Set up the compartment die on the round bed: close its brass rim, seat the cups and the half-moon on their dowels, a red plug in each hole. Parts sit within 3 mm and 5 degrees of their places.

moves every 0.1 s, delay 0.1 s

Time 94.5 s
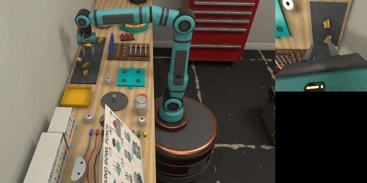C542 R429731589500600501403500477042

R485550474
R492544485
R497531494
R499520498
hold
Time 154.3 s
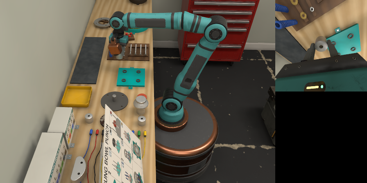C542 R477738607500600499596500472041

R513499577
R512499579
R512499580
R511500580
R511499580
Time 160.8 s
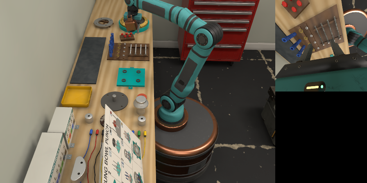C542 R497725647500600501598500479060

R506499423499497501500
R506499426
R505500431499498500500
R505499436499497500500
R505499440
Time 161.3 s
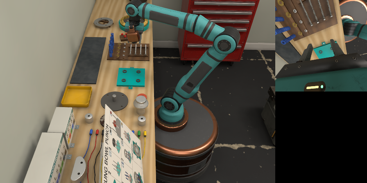C542 R500725615500600501599500483060

R504499443498498500500
R504499445498498501500
R503500446
R503499447499498500500
R503499447499498500500
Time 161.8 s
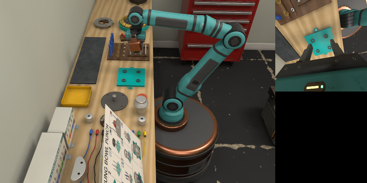C542 R502725591500600501599501486060

R503499448499498500500
R503500447499498500500
R503500447499498500500
R502500446499498500500
R503499445499498500500
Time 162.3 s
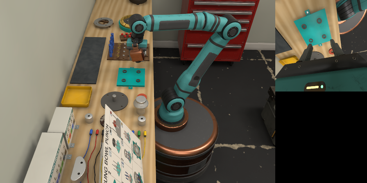C542 R504725568500600501599501489060

R503499443499498500500
R504499441498498500500
R503500437498498500500
R504500433499498500500
R504500429499497499500
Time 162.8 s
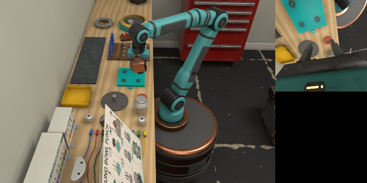C542 R506725543499600501600501492060

R505500425
R505500422499497499500
R505503420
R505507420499498500500
R506517423
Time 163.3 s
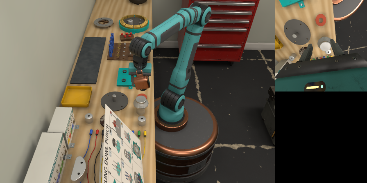C542 R508726511500600501600500496060

R506527428499499500500
R505540439499499500500
R504548453
R502547470
R502540483
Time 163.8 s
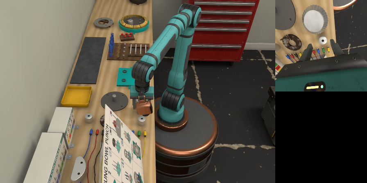C542 R511741484500600501600500497060

R501528493
R501519498
hold
hold
R501500500
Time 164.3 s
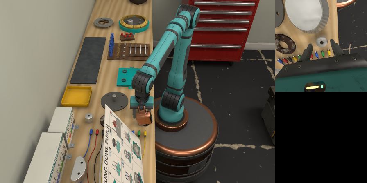C542 R511751481500600500600500497060

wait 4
R502499501
R502499502
hold
hold
hold
R502505500
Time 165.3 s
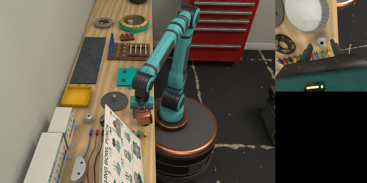C542 R511752481500600500600500497060

R503511500
R503514500
R502512501
R501507501
R501503501
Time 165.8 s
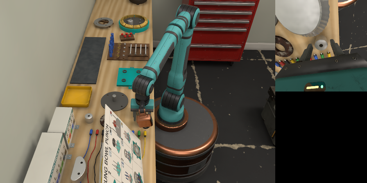C542 R511756481500600500600500497060

hold
R501499501500500500460
R501499501500500500460
R501499501500500500460
R501499500500499500490
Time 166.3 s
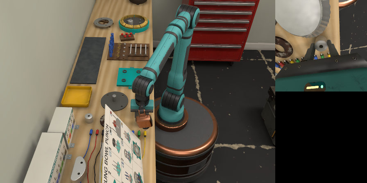C542 R511757481500600500600500497041

R501499500500499500490
R502499500500500500490
hold
hold
R501499501
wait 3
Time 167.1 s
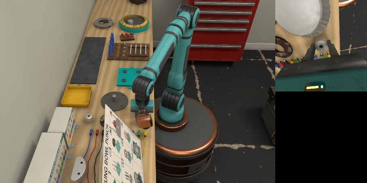C542 R511757481500600500600500497041

R501491501
R501481501
R501462502
R501445503
R501432509
R500426516
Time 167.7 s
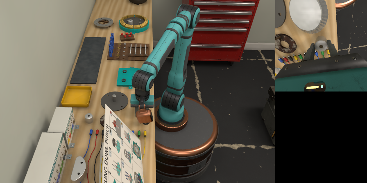C542 R511746482500600500600500497041

R500427528500499500500
R499432540
R498445553
R497457564
R497472572501499500500
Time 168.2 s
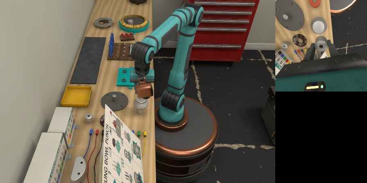C542 R510716495500600500600500498041

R497484577
R496493579
R496498579501499501500
R496500575
R497500571501499501500
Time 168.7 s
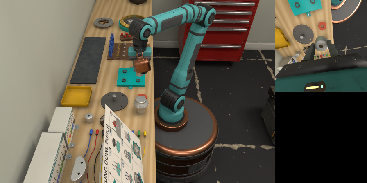C542 R508709528501600499600499500041

R497500566
R497500561501499500500
R497501558
R496501555
R496500554
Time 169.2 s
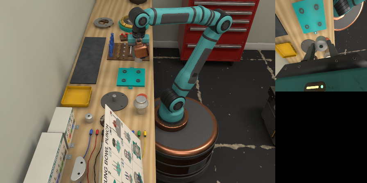C542 R506709557501600499600499501041

R497500552502499501500
R497500552
R497500552
R496501552501499500500
R496501552
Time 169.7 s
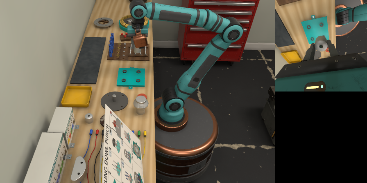C542 R505709580500600499600500502041

R496501553
R496500554
R496500555
R496500557501499499500
R496501560
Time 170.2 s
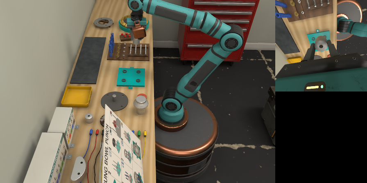C542 R503709603500600499600501503041

R496501564501499500500
R495501569
R495500574502499500500
R495500579
R495501581501499499500
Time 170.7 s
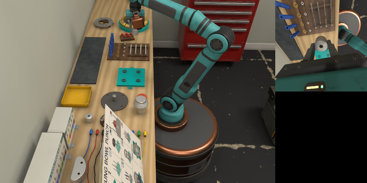C542 R501709630499600499600501505041

R496501582501499499500
R496501582
R496500582501499500500
R496500581501499500500
R496500581501499500500
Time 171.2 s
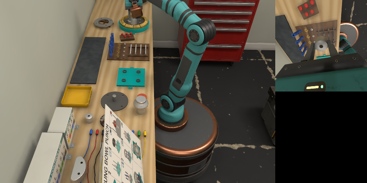C542 R498709665500600499600500507041

R496501581501499500500
R495501581501499500500
R495501581501499500500
R495501581
R496501581501499500500
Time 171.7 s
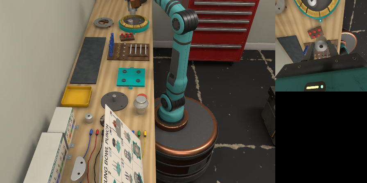C542 R495708701500600499600501508041

R496502580
R496507579501499500500
R495515577
R496528571501499499500
R496541563
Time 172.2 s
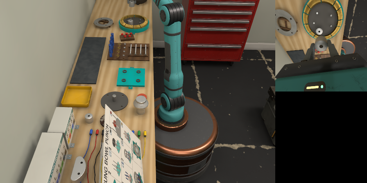C542 R493711736499600500600501510041

R497554549
R498563534
R499561519
R500551508
R500536501
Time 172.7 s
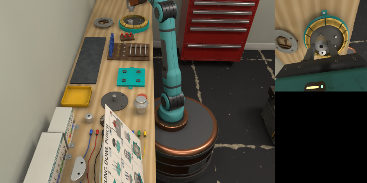C542 R491734756500600500599500510041

R500523499
R500512499
hold
hold
hold
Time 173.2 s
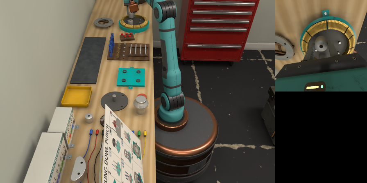C542 R491745757500600500599500510041

hold
hold
R501498498
R500498497
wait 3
R500500498500500501500
R500502498
